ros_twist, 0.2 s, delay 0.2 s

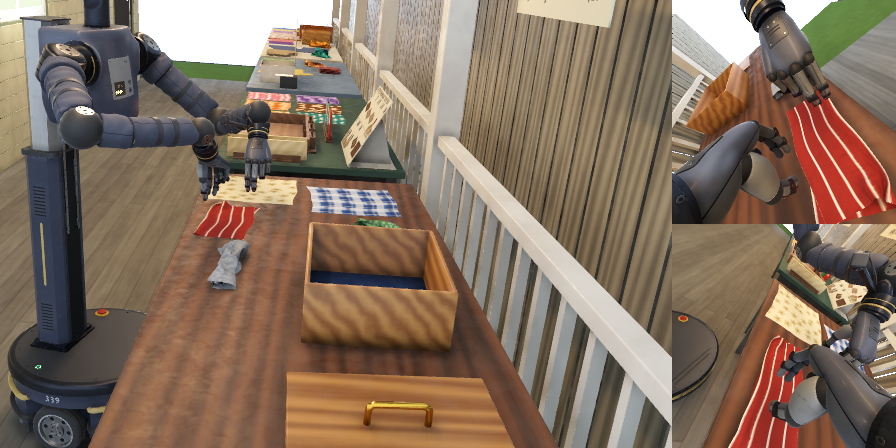R 438 -123 98, 0 0 -100, -2 100 0, 35, tips 15 22 125, 24 72 125, 6 72 125, -10 41 66, -22 39 60. L 521 5 98, 0 0 -100, -30 96 0, 34, tips 15 -22 124, 24 -72 125, 6 -72 125, -10 -41 66, -22 -39 60. Base. Camera 1106 -1881 686, -16 93 -33, 98 20 8

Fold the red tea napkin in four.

right_twist: {linear: {x: -0.006, y: 0.095, z: -0.087}, angular: {x: 0.01, y: 0.00, z: 0.15}}
right_gripper: {position: 0.035}
right_thumb: {thumb_x: 0.000, thumb_y: 0.000, thumb_z: 0.000}
right_index: {index_x: 0.000, index_y: 0.000, index_z: 0.000}
right_middle: {middle_x: 0.000, middle_y: 0.000, middle_z: 0.000}
right_ring: {ring_x: 0.000, ring_y: 0.000, ring_z: 0.000}
right_little: {little_x: 0.000, little_y: 0.000, little_z: 0.000}
left_twist: {linear: {x: 0.008, y: -0.102, z: -0.089}, angular: {x: 0.01, y: 0.01, z: -0.19}}
left_gripper: {position: 0.035}
left_thumb: {thumb_x: 0.000, thumb_y: 0.000, thumb_z: 0.000}
left_index: {index_x: 0.000, index_y: 0.000, index_z: 0.000}
left_middle: {middle_x: 0.000, middle_y: 0.000, middle_z: 0.000}
left_ring: {ring_x: 0.000, ring_y: 0.000, ring_z: 0.000}
left_little: {little_x: 0.000, little_y: 0.000, little_z: 0.000}
cmd_vel: {linear: {x: 0.000, y: 0.000}, angular: {z: 0.00}}
